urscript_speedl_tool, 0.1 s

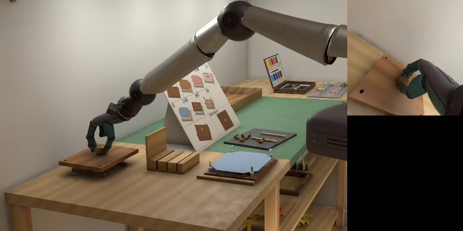R -236 442 1552, -18 98 10, -84 -21 49, 21, tips 14 29 124, 24 64 125, 6 66 125, -10 43 56, -22 42 51. Base. Camera 505, -1 22 98, 100 4 0

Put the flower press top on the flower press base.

speedl(in_tool([-0.027, -0.034, -0.208, 0.00, 0.00, 0.00]), a=5)
rq_move(238)
set_thumb([0.000, 0.000, 0.000])
set_index([0.000, 0.000, 0.000])
set_middle([0.000, 0.000, 0.000])
set_ring([0.000, 0.000, 0.000])
set_little([0.000, 0.000, 0.000])
set_base([0.000, 0.000, 0.00])
